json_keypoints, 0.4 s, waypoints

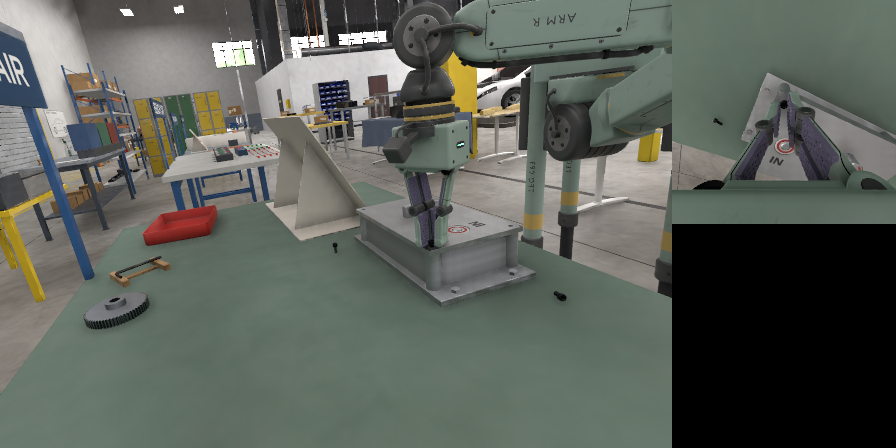R 659 -47 953, 1 0 -100, 6 -100 0, 8. Base. Camera 1068 248 1139, -60 -74 -30, -75 65 -12
{"arm": {"points": [658.3, -47.3, 1073.2, 658.0, -33.2, 953.2, 659.8, -61.5, 953.2]}, "base": [0.0, 0.0, 0.000]}

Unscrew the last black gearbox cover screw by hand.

{"arm": {"points": [661.6, -52.1, 1073.3, 653.5, -47.0, 953.2, 670.8, -57.4, 953.3]}, "base": [0.1, 0.0, 0.000]}
